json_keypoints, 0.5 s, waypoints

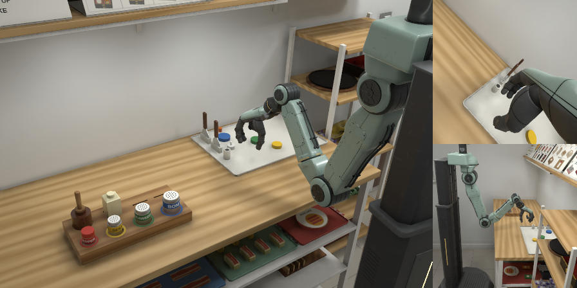R 565 108 110, 0 1 -100, 92 39 0, 59, tips 19 17 149, 31 95 150, 9 95 150, -13 48 79. Base. Camera -670 796 928, 79 -35 -51, -40 -92 2
{"arm": {"points": [565.3, 106.8, 230.1, 529.2, 92.6, 109.9, 601.8, 122.9, 110.2], "thumb": [19.3, 17.3, 148.5], "index": [30.9, 94.8, 150.0], "middle": [8.6, 95.2, 150.1], "ring": [-13.4, 48.4, 79.3]}, "base": [0.0, 0.0, 0.000]}

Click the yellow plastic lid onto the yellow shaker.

{"arm": {"points": [618.1, -1.0, 223.6, 581.0, -10.6, 103.3, 657.4, 8.6, 104.0], "thumb": [19.3, 16.5, 148.7], "index": [30.9, 94.9, 150.0], "ring": [-13.4, 48.3, 78.5]}, "base": [0.0, 0.0, 0.001]}
